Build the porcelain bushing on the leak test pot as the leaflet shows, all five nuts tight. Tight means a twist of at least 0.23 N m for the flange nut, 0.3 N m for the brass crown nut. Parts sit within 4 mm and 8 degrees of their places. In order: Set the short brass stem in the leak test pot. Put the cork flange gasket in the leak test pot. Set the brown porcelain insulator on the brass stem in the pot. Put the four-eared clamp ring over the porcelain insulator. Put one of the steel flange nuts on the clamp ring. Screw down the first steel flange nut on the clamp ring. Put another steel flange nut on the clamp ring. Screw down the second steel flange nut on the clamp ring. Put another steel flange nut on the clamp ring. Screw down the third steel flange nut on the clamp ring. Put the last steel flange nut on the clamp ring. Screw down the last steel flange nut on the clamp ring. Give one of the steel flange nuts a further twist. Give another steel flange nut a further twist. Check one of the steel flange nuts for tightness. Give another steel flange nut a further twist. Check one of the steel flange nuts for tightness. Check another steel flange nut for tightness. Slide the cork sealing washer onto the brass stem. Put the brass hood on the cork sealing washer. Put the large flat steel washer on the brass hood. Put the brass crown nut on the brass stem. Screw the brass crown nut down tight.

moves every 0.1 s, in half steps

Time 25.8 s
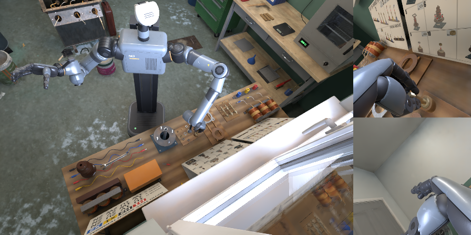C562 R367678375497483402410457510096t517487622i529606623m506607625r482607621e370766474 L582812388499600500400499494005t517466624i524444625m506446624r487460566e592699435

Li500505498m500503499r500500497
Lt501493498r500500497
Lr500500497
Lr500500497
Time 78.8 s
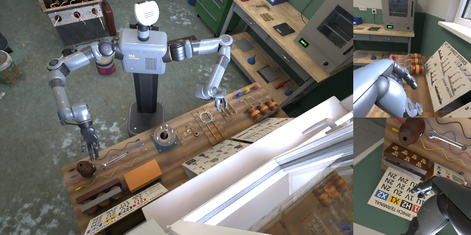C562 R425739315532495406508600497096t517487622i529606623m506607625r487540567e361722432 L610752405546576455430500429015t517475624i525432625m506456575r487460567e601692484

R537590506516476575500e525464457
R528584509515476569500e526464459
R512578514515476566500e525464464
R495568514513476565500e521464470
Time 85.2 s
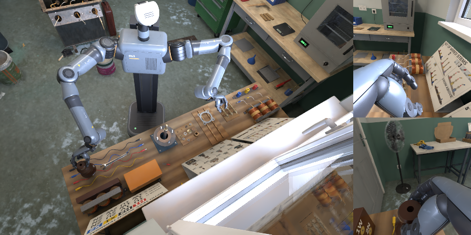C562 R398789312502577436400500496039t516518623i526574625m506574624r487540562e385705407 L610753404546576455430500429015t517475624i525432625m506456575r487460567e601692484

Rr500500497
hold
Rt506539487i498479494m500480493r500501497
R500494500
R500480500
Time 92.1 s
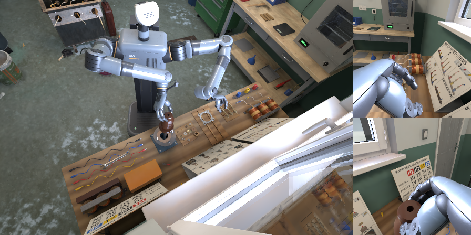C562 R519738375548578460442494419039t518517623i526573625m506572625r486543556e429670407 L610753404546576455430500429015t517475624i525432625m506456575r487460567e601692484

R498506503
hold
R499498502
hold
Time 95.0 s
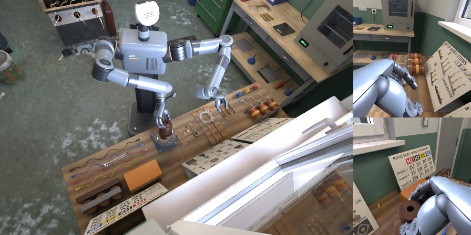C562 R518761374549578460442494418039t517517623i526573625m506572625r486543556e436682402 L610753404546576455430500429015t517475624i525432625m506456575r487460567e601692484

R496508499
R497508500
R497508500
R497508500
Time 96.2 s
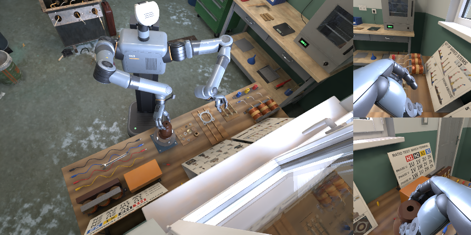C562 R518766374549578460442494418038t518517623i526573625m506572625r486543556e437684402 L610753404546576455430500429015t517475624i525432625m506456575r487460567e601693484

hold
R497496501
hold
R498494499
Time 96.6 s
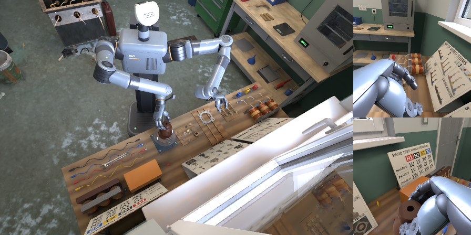C562 R518766374549578460442494418038t518517623i526573625m506572625r486543556e437684402 L610753404546576455430500429015t517475624i525432625m506456575r487460567e601693484

R498490499
R498488499499500502500
R496488499498500503500
R494490498
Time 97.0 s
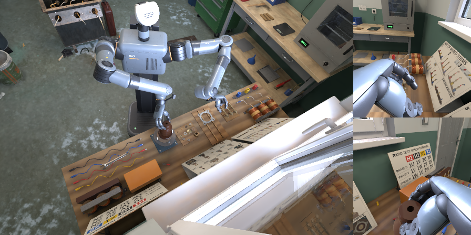C562 R518765374548578461443494418038t517517623i526573625m506572625r486543556e437683402 L611753404546576455430500429015t517475624i525432625m506456575r487460567e601693484

hold
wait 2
R495496497
R497502498
R496506499
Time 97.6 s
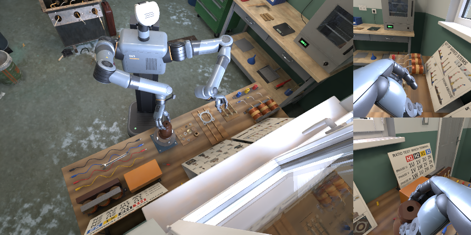C562 R518766374548578461443494418038t518517623i526573625m506572625r486543556e437684402 L610753404546576455430500429015t517475624i525432625m506456575r487460567e601693484

R496508499
R497496500
Rt501538488
R497496498
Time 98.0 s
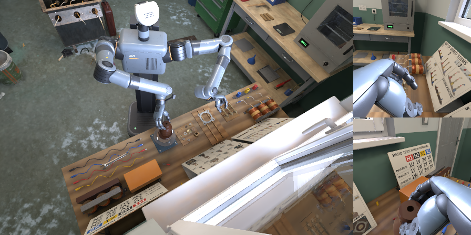C562 R518766374548578460443494418038t518517623i526573625m506572625r486543556e437684402 L610753404546576455430500429015t517475624i525432625m506456575r487460567e601693484

hold
hold
hold
R497494498
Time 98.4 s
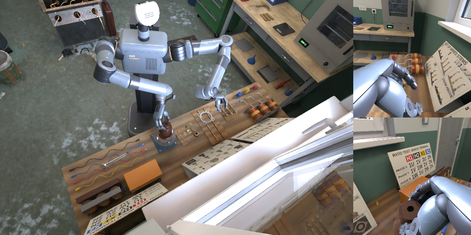C562 R518766374548578460443494418038t518517623i526573625m506572625r486543556e437684402 L610753404546576455430500429015t517475624i525432625m506456575r487460567e601693484

R497490498498502503500
R494488498497502505500
R492488497497500505500
hold
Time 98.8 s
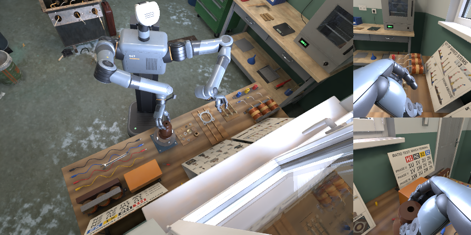C562 R518765374546579460443493418038t517517623i526573625m506571625r486543556e438683402 L611753404546577455430500429015t517475624i525432625m506456575r487460567e601693484

hold
hold
R492494497
R492500497
R492504497
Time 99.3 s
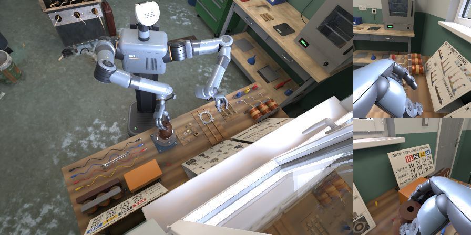C562 R518766374546579460443493418038t518517623i526573625m506571625r486543556e438683402 L611753405546576455430500429015t517475624i525432625m506456575r487460567e601693484

R494508498
R495510497
R494496498499500502500
hold
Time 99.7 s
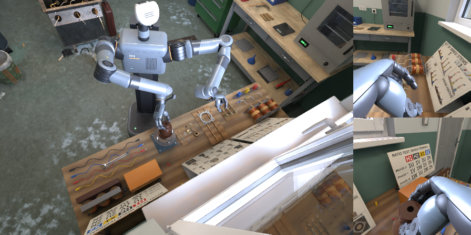C562 R518766374547579460442493419038t518517623i526573625m506571624r486543556e438684402 L610753405546576455430500429015t517475624i525432625m506456575r487460567e601693484

hold
hold
hold
hold
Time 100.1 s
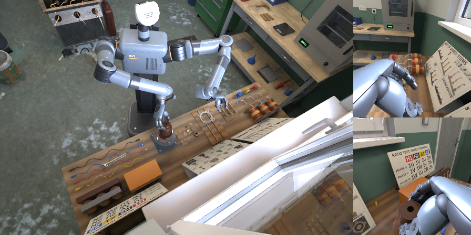C562 R518766374547579460442493419038t518517623i526573625m506571624r486543556e438684402 L611753404546576455430500429015t517475624i525432625m506456575r487460567e601693484

R495494497497500505500
R497490498
R495488497495500504500
R493488495495500504500
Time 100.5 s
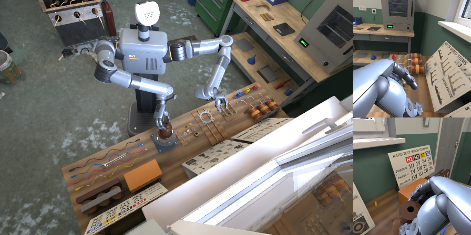C562 R518765374545580460443491418038t517517623i526572625m506571624r486543556e438683402 L611753404546577455430500429015t517475624i525432625m506456575r487460567e601693484

R492490494
R492490494496502502500
hold
R493492495t501539488i499480494m500482492
hold
R493496495
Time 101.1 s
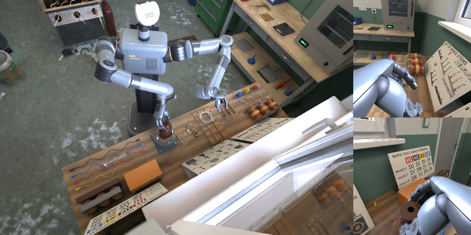C562 R518765374545580460443491419038t517516623i526572625m506571624r486543556e438683402 L611753404546576455430500429015t517475624i525432625m506456575r487460567e601693484

R493502495
R493506495
R493508495
R497496500500500500500
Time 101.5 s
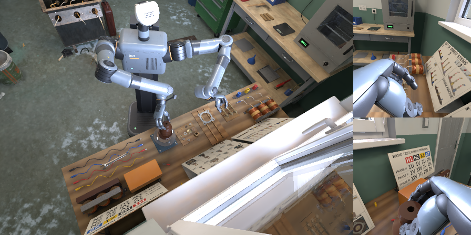C562 R518766374545579459443491419038t517516623i526572625m506571624r486543556e439684402 L610752405546576455430500429015t517475624i525432625m506456575r487460567e601693484

hold
R497498498
hold
hold
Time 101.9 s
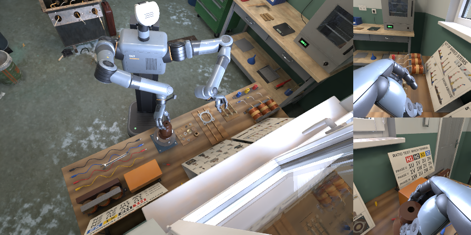C562 R518766374545580460443492418038t516517623i526572625m506571624r486543556e438683402 L610753404546576455430500429015t517475624i525432625m506456575r487460567e601693484

hold
R497494498
R496490495501500503500
hold
R495488497499500504500
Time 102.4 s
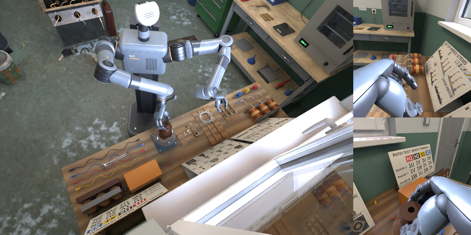C562 R518765374545581461443492418038t516516623i526572625m506571624r486543556e438683402 L611753404546577455430500429015t517475624i525432625m506456575r487460567e601693484

hold
R494490498
hold
hold
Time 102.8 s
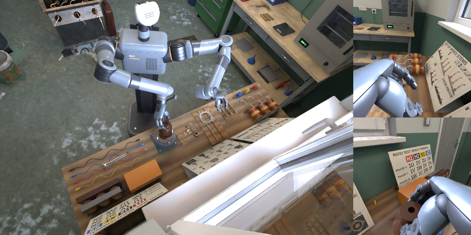C562 R518765374544581462443492418038t515516623i526572625m506571624r486543556e438683402 L611753404546576455430500429015t517475624i525432625m506456575r487460567e601693484

Rt504539488
R494498498
R494502498
R494506498
R495508497
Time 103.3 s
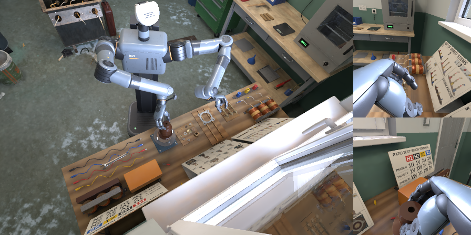C562 R518766374544581461443492418038t517516623i526572625m506571624r486543556e438683402 L610753404546576455430500429015t517475624i525432625m506456575r487460567e601693484

R497496500500500500500
R496496499
R497496498499500502500
hold
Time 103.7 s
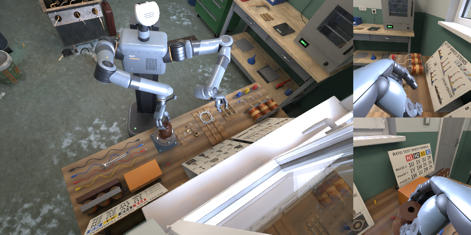C562 R518766374544581462443493418038t516516623i526572625m506571624r486543556e438683402 L610753404546577455430500429015t517475624i525432625m506456575r487460567e601693484

hold
hold
R497492498498500503500
R497490498
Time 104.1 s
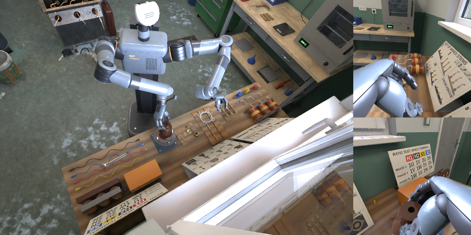C562 R518766374544582462443492418038t516516623i526572625m506571624r486543556e438683402 L610753404546576455430500429015t517475624i525432625m506456575r487460567e601693484

R494488498497500505500
R491488499495502507500
hold
hold
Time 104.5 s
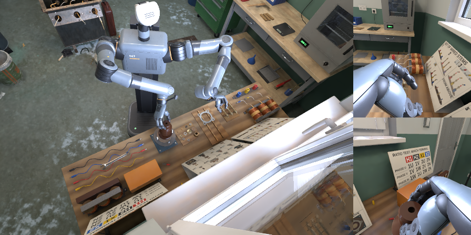C562 R518765374541582461443490418038t517516623i526572625m506571624r486543556e439683403 L611753404546577455430500429015t517475624i525432625m506456575r487460567e601693484

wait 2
R492496497t504540488
R493502495
R493506495
R493508495
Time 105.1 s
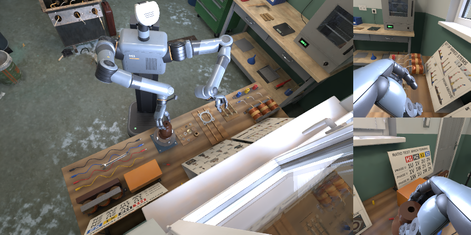C562 R518766374542582461443490418038t518516624i526572625m506570624r486543556e439683403 L610753405546576455430500429015t517475624i525432625m506456575r487460567e601693484

R496496499500500500500
R496496499499500502500
hold
hold
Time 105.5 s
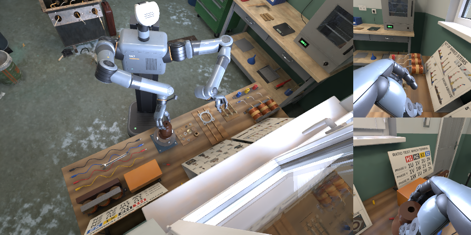C562 R518766374542582461443491418038t518516624i526572625m506571624r486543556e439683403 L610753404546576455430500429015t517475624i525432625m506456575r487460567e601693484

hold
hold
R493494495498500503500
R495490497
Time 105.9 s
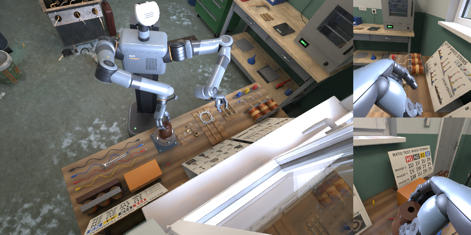C562 R518766374541583462443490418038t518516624i526572625m506570624r486543556e439683403 L610753404546576455430500429015t517475624i525432625m506456575r487460567e601693484

R495488494497500505500
hold
R492490494495502504500
R492490494
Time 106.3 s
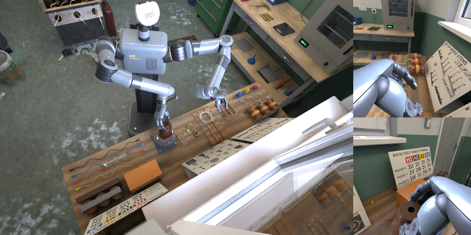C562 R518765374540583461443489418038t518516624i526572625m506570624r486543556e440683403 L611753404546576455430500429015t517475624i525432625m506456575r487460567e601693484

hold
hold
R495494494
R493498495
R493502495497500500500
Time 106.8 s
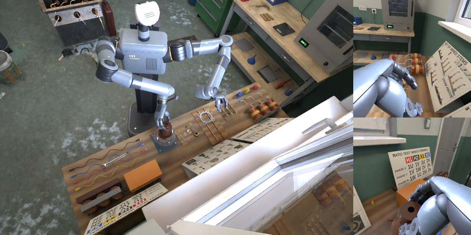C562 R518765374540583461443489418038t518516624i526572625m506570624r486543556e440683403 L611753405546576455430500429015t517475624i525432625m506456575r487460567e601693484

R493506495t501540488m500484493
R497496500500500500500
hold
hold
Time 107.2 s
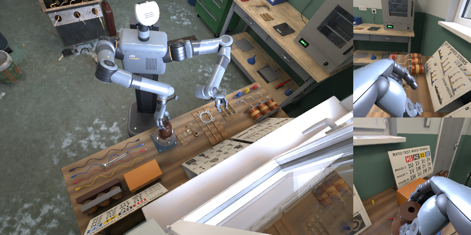C562 R518766374541583462443490418038t517516624i526572625m506571624r486543556e439683403 L610753404546576455430500429015t517475624i525432625m506456575r487460567e601693484

hold
hold
hold
R497494498
R497492498498500503500
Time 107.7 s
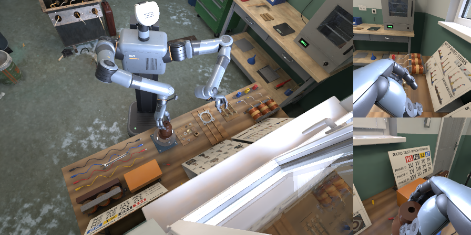C562 R518765374541583462443490418038t517516624i526572625m506571624r486543556e439683403 L610753404546576455430500429015t517475624i525432625m506456575r487460567e601693484

R497490498
R497488498499500504500
R494488498
hold
